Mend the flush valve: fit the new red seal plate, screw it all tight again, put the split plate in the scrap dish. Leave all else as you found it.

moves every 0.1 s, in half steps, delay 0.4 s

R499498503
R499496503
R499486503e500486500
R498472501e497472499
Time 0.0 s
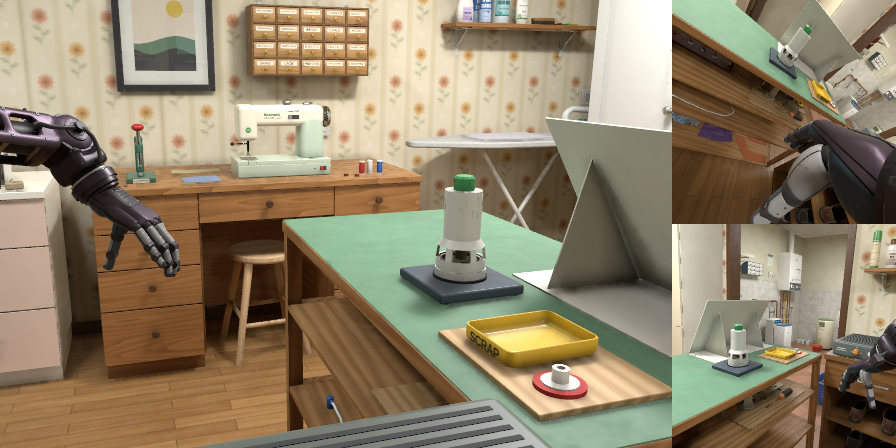C514 R431569470500600500599500485080t513490603i518589604m503590605r489590602l476588586e367512420

R498458501e497464499
R499448503e497458499
R499452503e499458498
R499456503e500456500
R498454501e499454498
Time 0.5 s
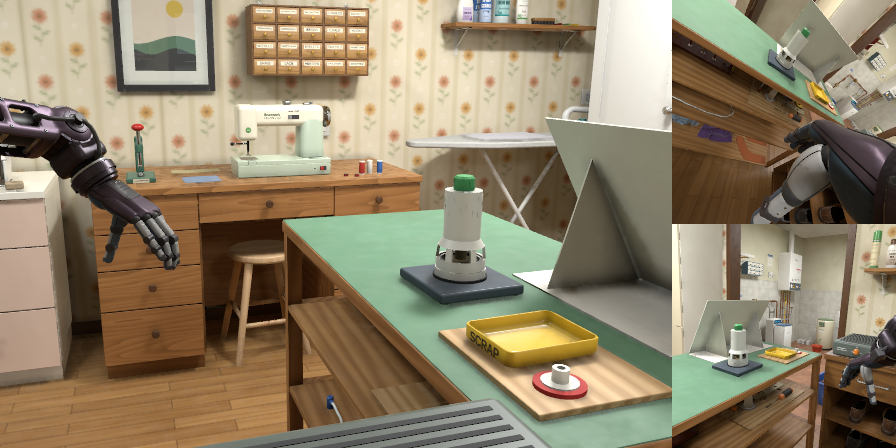C514 R431566470500600500599500485080t513490603i518589604m503590605r489590602l476588586e367509420

R501448502e500448500
R499448503e499450498
R499448503e499450498
R498452501e500450500
R498450501e499450498
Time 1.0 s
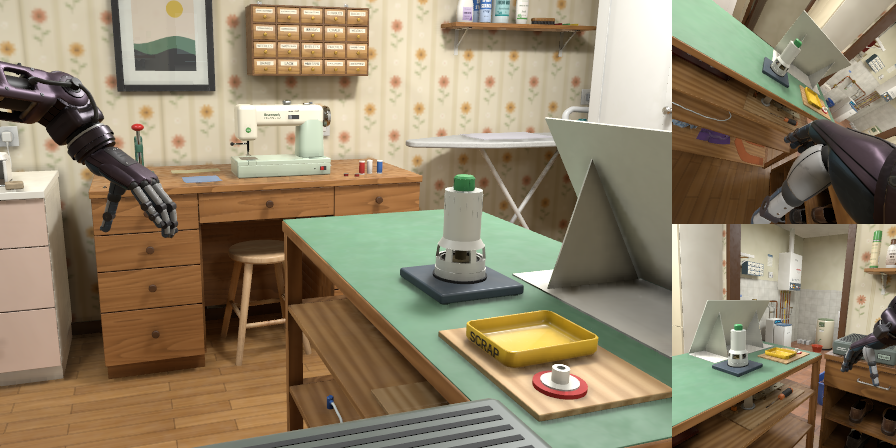C514 R431554470500600500599500485080t513490603i518589604m503590605r489590602l476588586e367499419

R499448503e499450498
R499448503e499452498
R499450503e500450500
R499454503e500452500
R499464503e500458500
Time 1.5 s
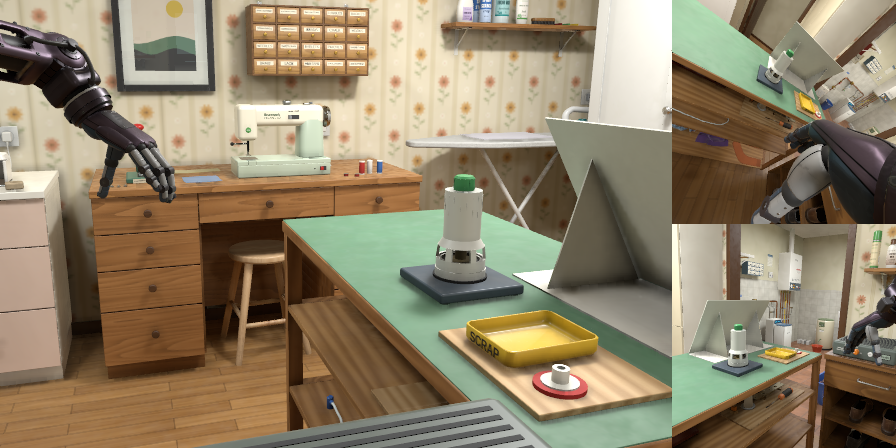C514 R431541470500600500599500485080t513490603i518589604m503590605r489590602l476588586e367486419

R499478503e500472500
hold
hold
hold
B501499501
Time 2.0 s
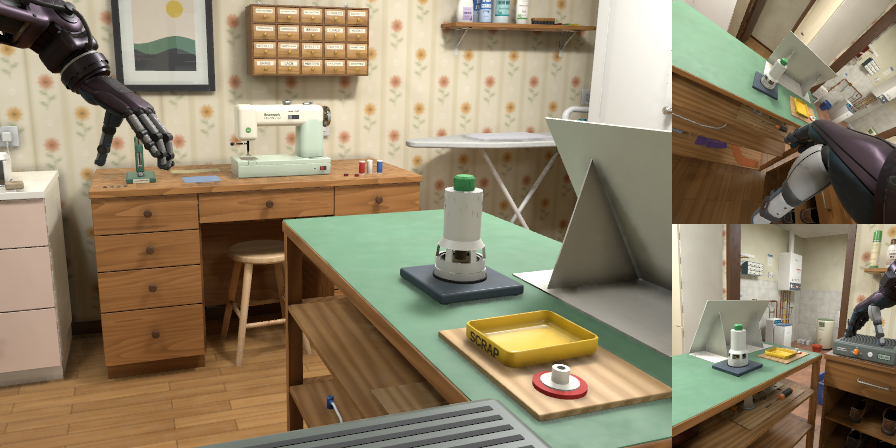C514 R431531470500600500599500485080t513490603i518589604m503590605r489590602l476588586e367474420

B506497503
B514494506
B522491510
B530487514
B537484518
B543482521
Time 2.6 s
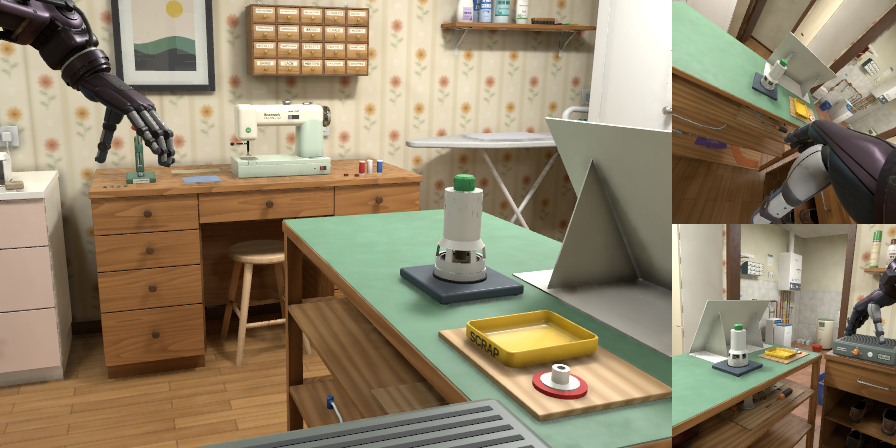C514 R431530470500600500599500486080t513490603i518589604m503590605r489590602l476588586e369473419

B549479523
B555477525
B559475528
B562474529
B565473531
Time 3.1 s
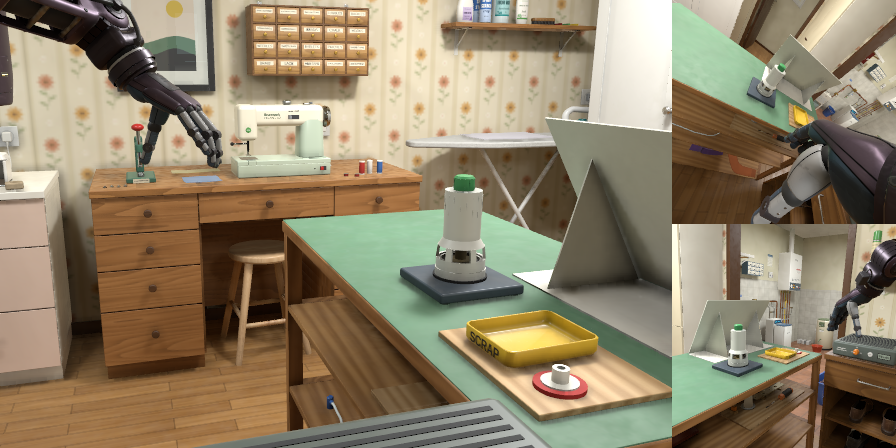C514 R450530467500600500600500491080t513490603i518589604m503590605r489590602l476588586e391473413

B566473531
B565473531
B563474530
B562475529
B559476528
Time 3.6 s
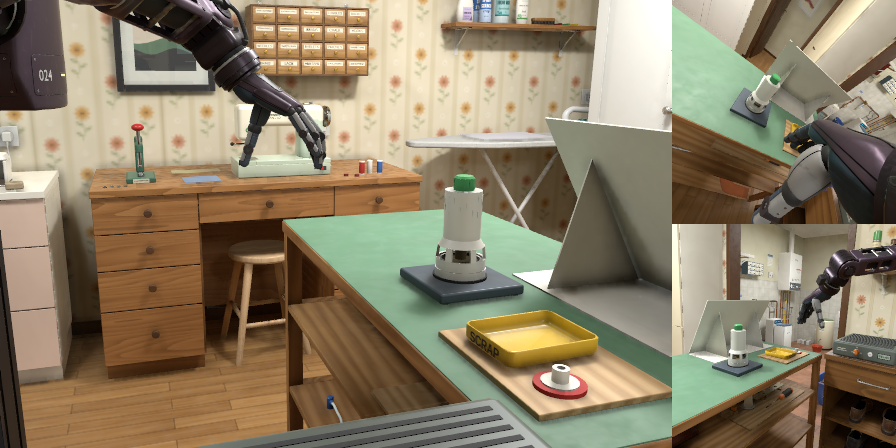C514 R486530464500600500600500502080t513490603i518589604m503590605r489590602l476588586e433473404

B555477526
B549479523
B543481521
B537484518
B530487514
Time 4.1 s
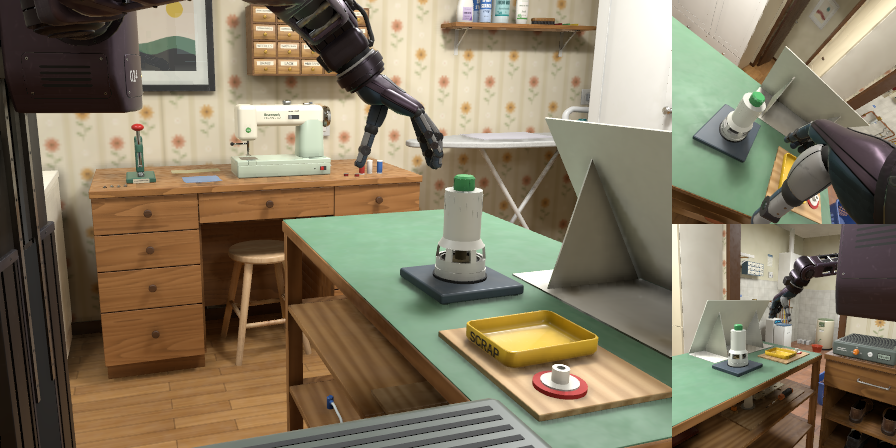C514 R525530466500600500599500513080t513490603i518589604m503590605r489590602l476588586e478473400

B523490510
B514494507
hold
hold
hold
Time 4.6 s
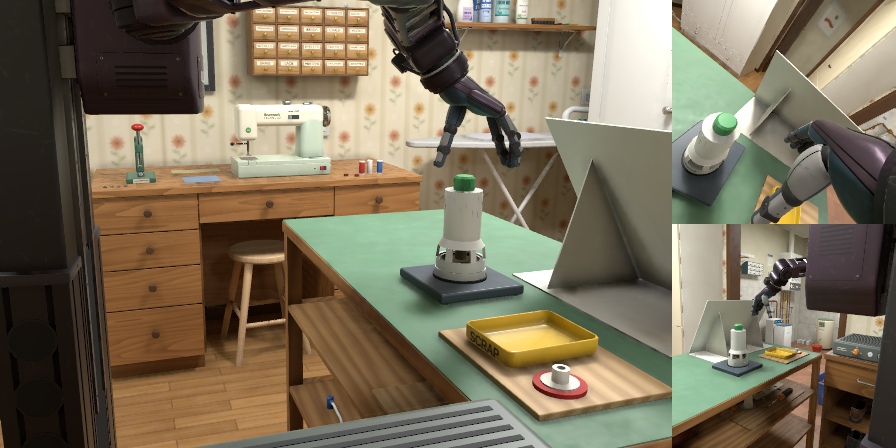C514 R550530469500600500598500520080t513490603i518589604m503590605r489590602l476588586e508473400

hold
hold
hold
hold
hold
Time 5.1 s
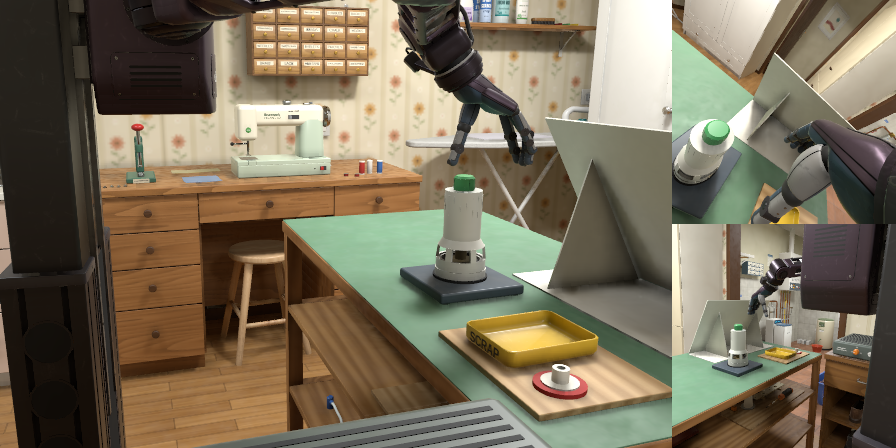C514 R553530470500600500598500521080t513490603i518589604m503590605r489590602l476588586e513473400

hold
Rr500499500
Ri501500500r500485501l500495502
Ri502500500m501500500r501459492l502472506
Rm502500500r502447467l506450491
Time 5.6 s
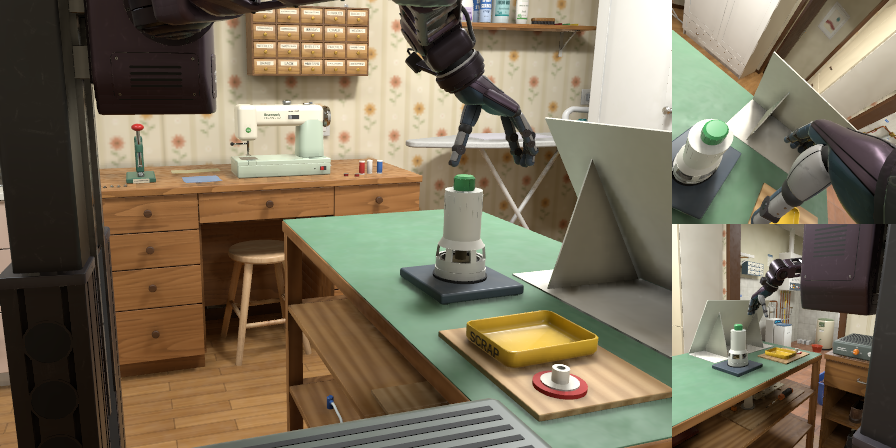C514 R554530470500600500598500521080t513490603i518589604m503590605r489590602l476588586e513473400

Rr502462457l506452467
Rr501485465l502473462
Rr501498484l501494473
Rr500499494l501501490
R499500503500502500500t500504501i500495501m500495500r500499496l501500496
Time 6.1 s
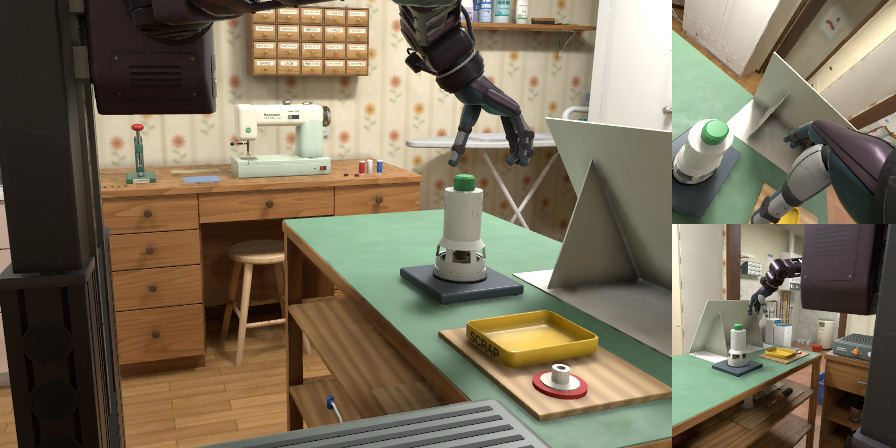C514 R554530470500600500598500521080t513490603i519589604m504590605r490549594l480560591e513473400

R498498510500512500500t500512501i500485501m500488500r500500497
R494496519500526500500t500511501m500488500l500500499e522488534
R492496533500544500500t500513500i500489500m500488500e537468560
R492496542500558500500t500511500m500488500e545446585
R493494548500568500500t500505500i500495500m500495500e545420616
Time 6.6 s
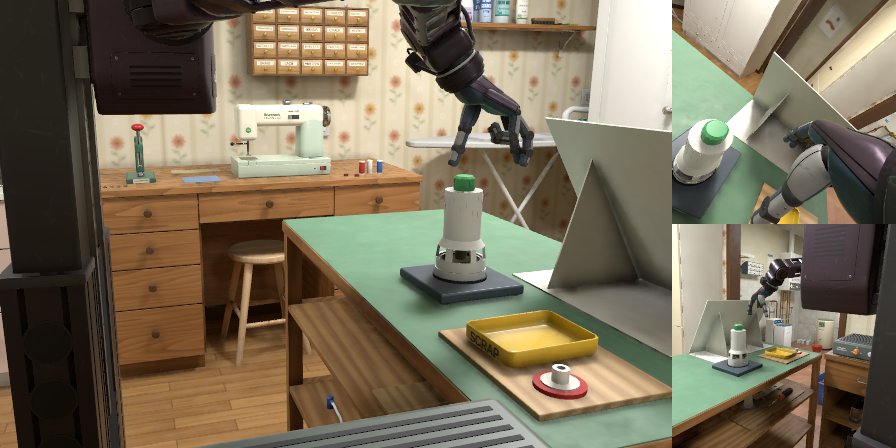C514 R554530470500600500598500521080t513490603i520588605m505589605r492533557l482533551e513473400

R491494549498574501500t500506500i500496500m500495500e534400642
R491490549497580499500i500499500m500498500e519404654
R491490549497580499500t501519497i500493499m500491498r500500498l500501499e504424650
R491492549499576498500t500506500i500496500m500496500r500500499e493446638
R492492547500572500500t500498500i500499500m500501500r500500501l501500500e486462623
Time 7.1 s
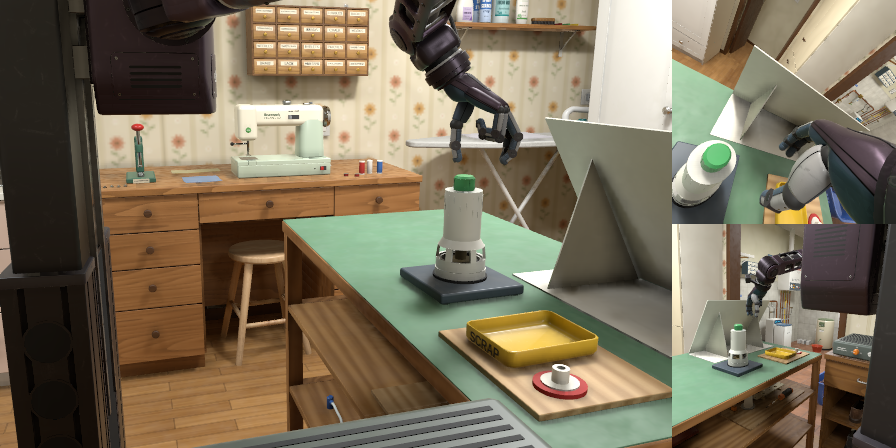C514 R553530477499600501599501483050t513508605i520571605m505570605r492534555l482533550e521464417

R492492542500562500500r500500501l500500501e484476602
R493494535500550500500e484488580
R493496521500530500500m500501500e489494548
R496498509500512500500t500499500
hold
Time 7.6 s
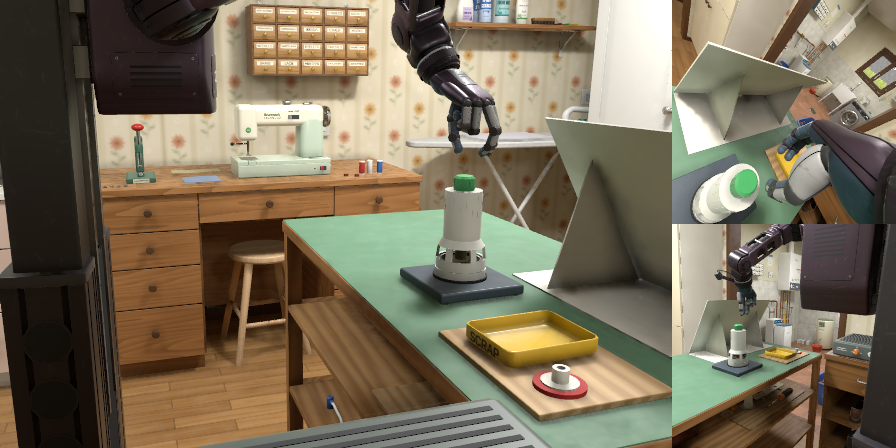C514 R551528489500600500568500426035t513517604i520566605m505565605r492534555l482533549e522446452

hold
hold
hold
hold
hold
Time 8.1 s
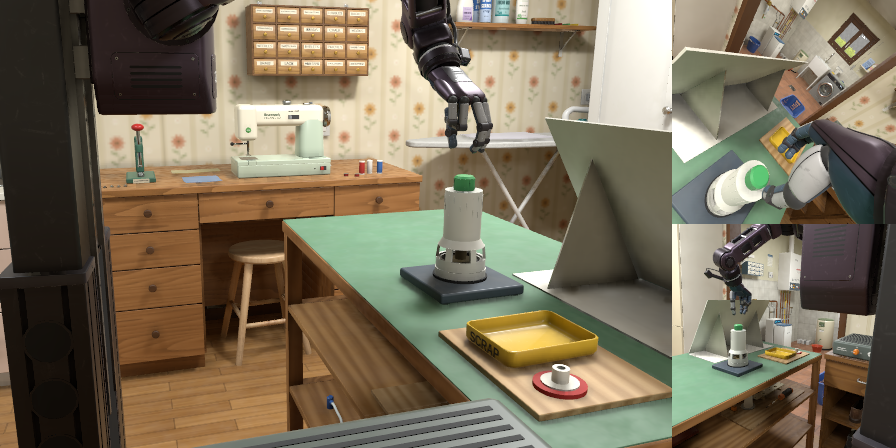C514 R550527493500600500548500412043t513512604i520567605m505568605r492534555l482533550e520444463

hold
R496498500
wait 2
R496500502
hold
R496502502
R500516500e501506511
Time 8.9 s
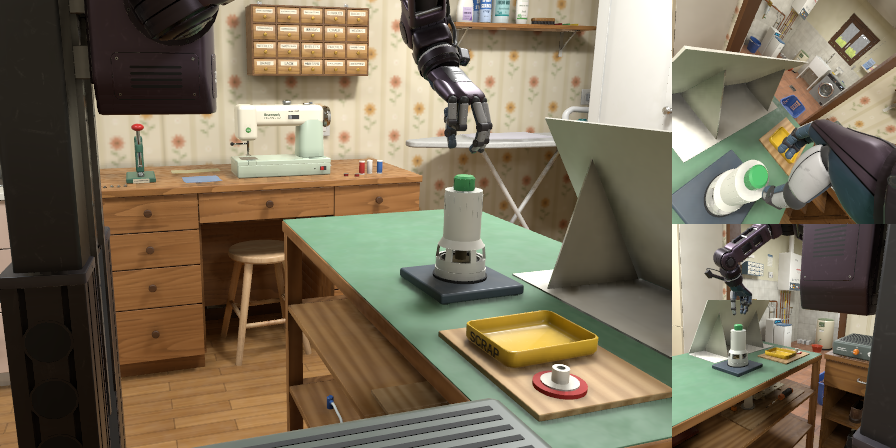C514 R550527493500600500549500413043t513511604i520567605m505568605r492534555l482533550e520444462

R503536501e505516518
R501548502e507526519
R498550501500502500500
R498544501
R498538501
R498526501
hold
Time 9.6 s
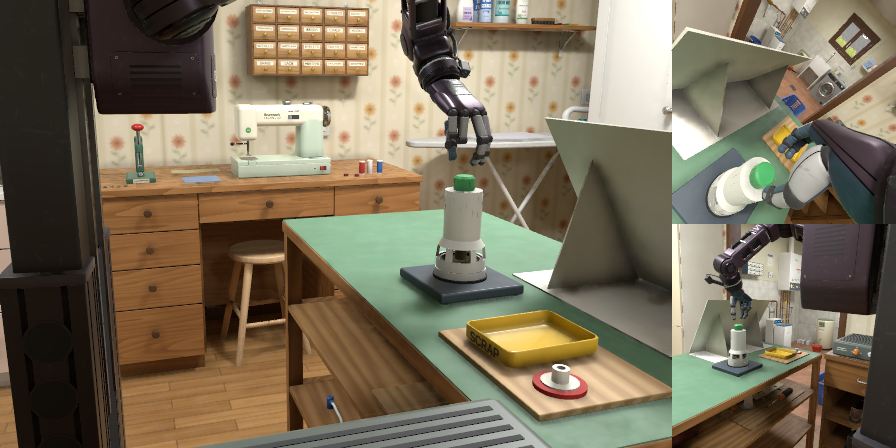C514 R551533493500600500549500413044t513511604i520567605m505568605r492534555l482533550e521447465

hold
hold
hold
Rt500505500i500495500m500496500
Rm500495500
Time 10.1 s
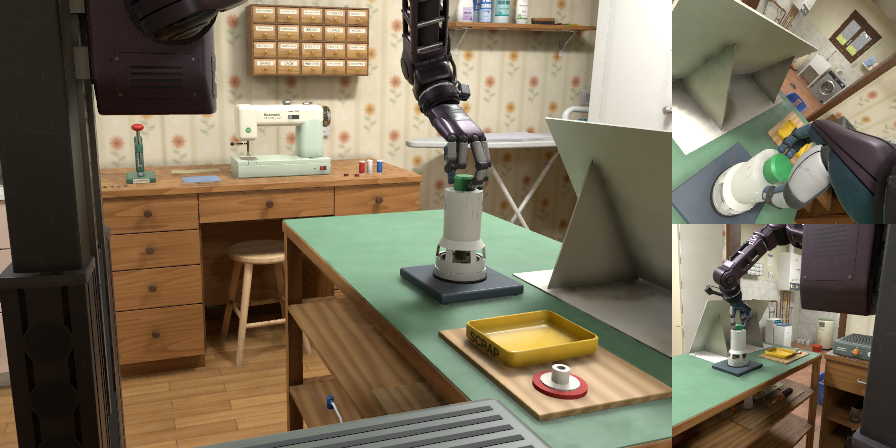C514 R551542493500600500548500412044t513511604i520567605m505568605r492534555l482533550e522453467

Rt500505500i500495500
Rt500504500i500495500m500495500
Rt500504500i500495500m500495500
Ri500495500
Rt500504500i500495500m500495500
Rt500504500i500499500m500495500
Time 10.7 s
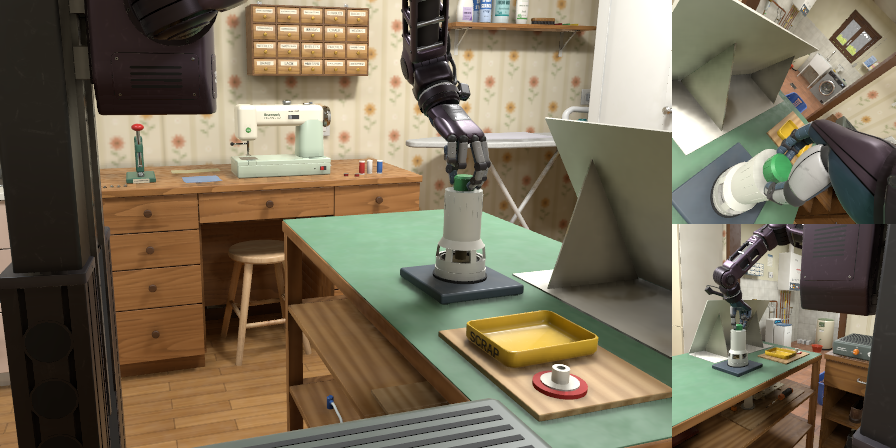C514 R551541493500600500548500412034t513516604i520562605m505563605r492534555l482533550e522453467

Rt500499500
Rt501512497i499492498m500495498r500500499l501500499
Rt502526491i498485495m500489495r500500498l501500498
Rt503529489i498484495m500488494r500500497
R496498502500498500500t503528490m499488495l500500498
R496498502500484500500r500500498l500500498
R496498502500466500500r500500498
R496500502500434500500m500488495r500500498l501500498e505488462
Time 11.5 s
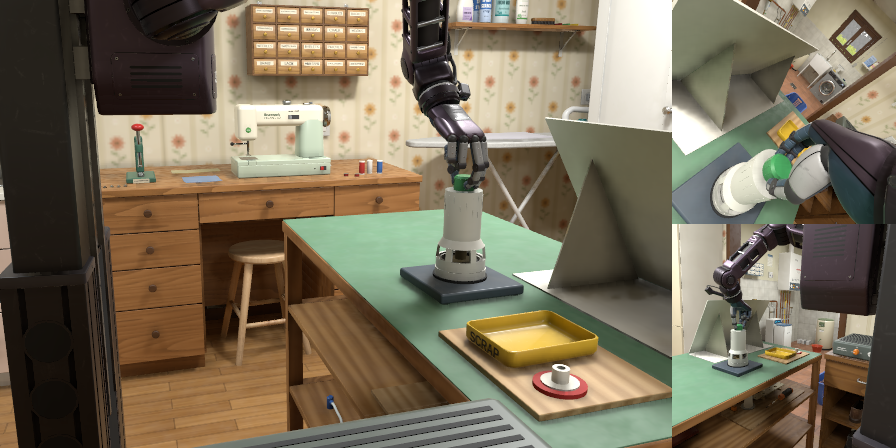C514 R551541493500600500548500412023t512521604i520557605m505556605r492534554l482533549e522453467

R496500502500404500500t502528489i499483495r500500498e518508419
R499498503500388500500t499531486i499480493m501487494r500500498l500500498e518514394
R500498504500382500500t496533484i498477491m501485493r500500498l500500498e513524384
R499500507502382499500t496535483i497476491r500501498e507542367
R496500506503382501500i497478492m499483492l500501498e499564355
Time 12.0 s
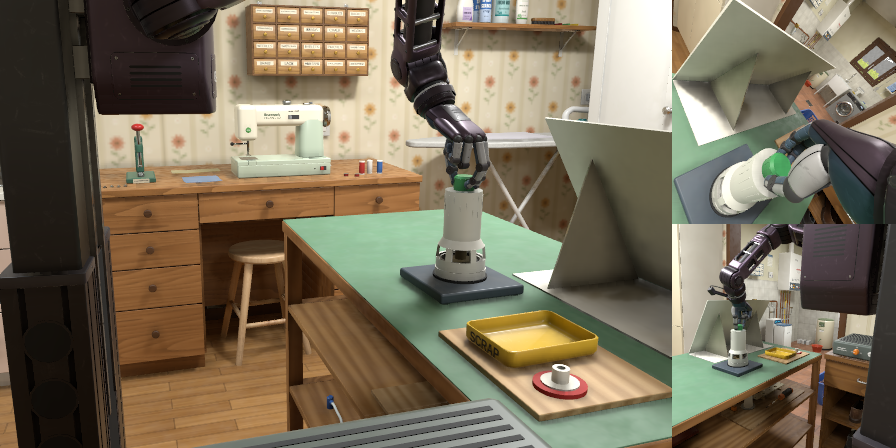C514 R550541493500600500573500431022t518522604i519558606m504555605r492534551l482533546e522451463

R495498503503382501500t505535483e486572357
R496498500500382500500e478552386
R496498500500392500500t509535483r499501499l500501499e478524426
R495500503500404500500
R495500503501416502500
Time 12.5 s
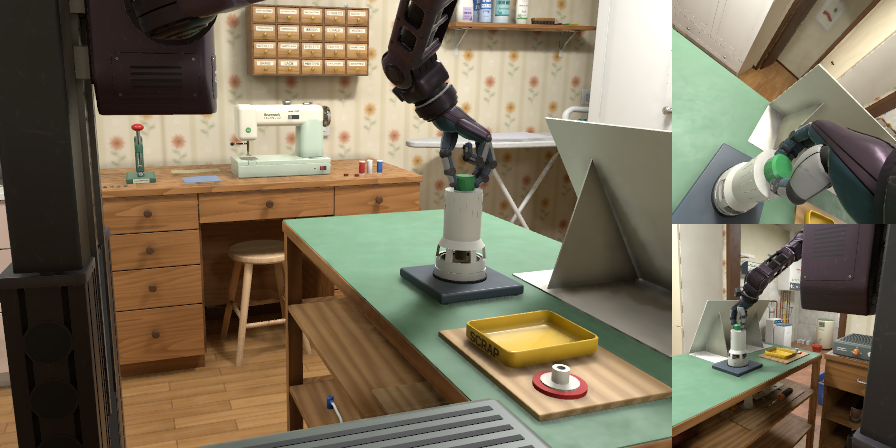C514 R551541493499600500597501523021t508523604i521556605m504557605r492534548l482534544e525459434

R496498502503432501500e499452525
R499498503502448499500t510535483i495479492m501481491r500501499e501494506
R499498503500456500500
R496498502500456500500
R496498502500452500500t509536482m501483492
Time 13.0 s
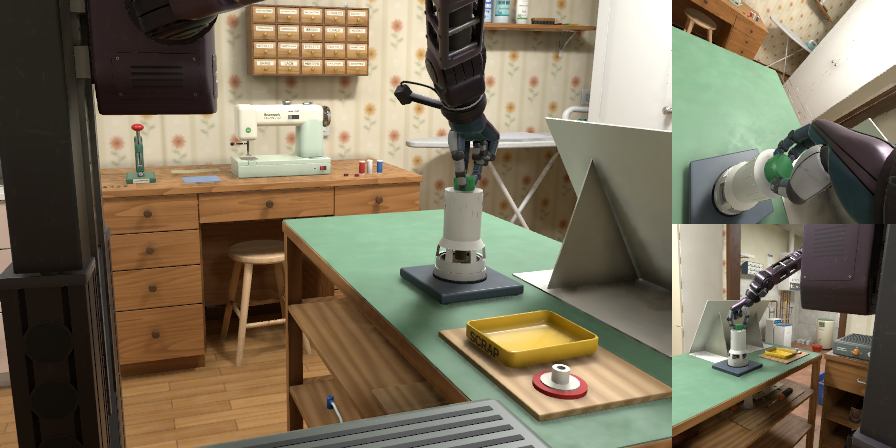C514 R551542493500600499547501588021t508523604i522556605m503556605r491535547l482535543e522462419

R496498502498434501500
R495498503498412501500e514568520
R492498502501392502500
R492498502501386502500e526542574
R492498502500414500500e518522563
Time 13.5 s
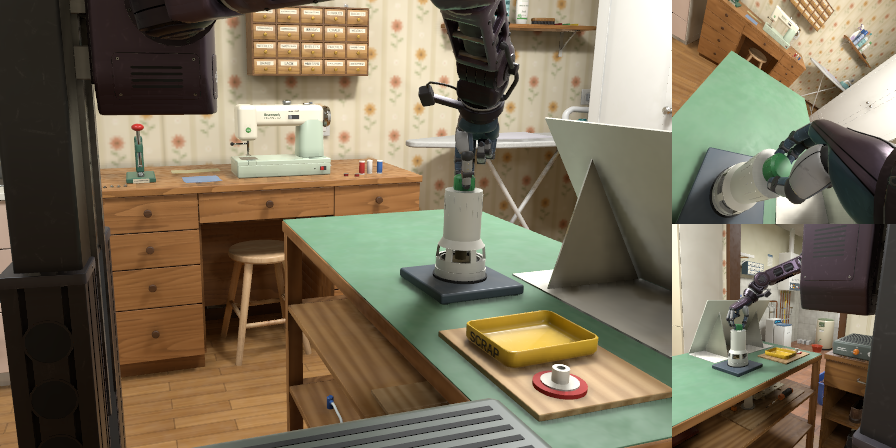C514 R551541493501600500509500600021t513522604i521557606m504555605r491536547l482535542e522469417

R492498502500454500500e511506539
R493498499
hold
hold
R493498499497502499500t503525491i497485495m500489495
